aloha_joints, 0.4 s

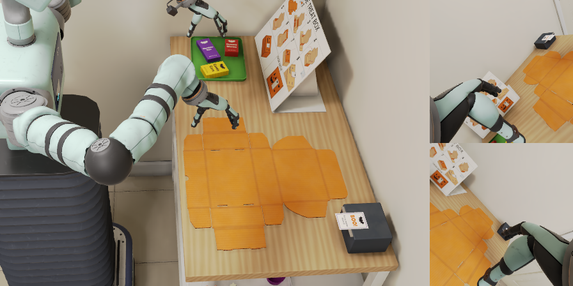R joints 99 73 -76 118 -132 90 -135, 479 -181 1194, 0 0 -100, 100 0 0, 81, tips 13 -10 103, 18 89 104, 3 90 105. L joints 93 68 -65 116 102 -98 98, 487 165 1213, 4 0 -100, -100 4 -4, 81, tips 13 10 103, 18 -89 104, 3 -90 105. Torso joints 330. Base. Camera 330 -1157 2190, 11 67 -73, 99 -9 6
[1.623, 1.192, -1.136, 2.021, 1.779, -1.705, 1.709, 1.00, 0.013, 0.010, 0.103, 0.018, -0.089, 0.104, 0.003, -0.090, 0.105, 1.726, 1.271, -1.331, 2.062, -2.300, 1.564, -2.362, 1.00, 0.013, -0.010, 0.103, 0.018, 0.089, 0.104, 0.003, 0.090, 0.105, 0.330, 0.000, 0.000, 0.000]

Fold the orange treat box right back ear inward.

[1.339, 0.833, -0.847, 1.742, 1.402, -1.712, 1.467, 1.00, 0.013, 0.010, 0.103, 0.018, -0.089, 0.104, 0.003, -0.090, 0.105, 1.732, 1.273, -1.330, 2.063, -2.297, 1.569, -2.363, 1.00, 0.013, -0.010, 0.103, 0.018, 0.089, 0.104, 0.003, 0.090, 0.105, 0.329, 0.000, 0.000, 0.000]
